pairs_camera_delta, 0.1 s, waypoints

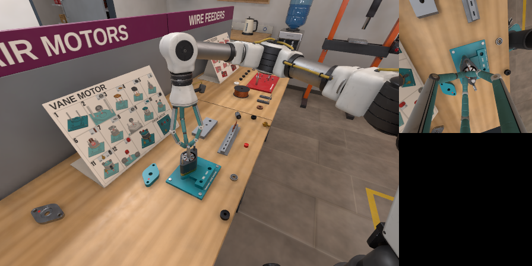R -42 37 622, 3 87 50, 28 47 -84, 0, tips 0 -4 200, 6 4 199, -7 3 199. Base. Camera 1377, 4 -79 -61

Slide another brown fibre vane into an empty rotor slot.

position x=+0 y=+1 z=+1 rotation rx=+0.3 ry=+0.0 rz=+0.1 thumb thumb_x=+0 thumb_y=+4 thumb_z=-1 index index_x=-6 index_y=-3 index_z=-2 middle middle_x=+7 middle_y=-2 middle_z=-2 | base forward=+0 left=+0 turn_left=+0.0
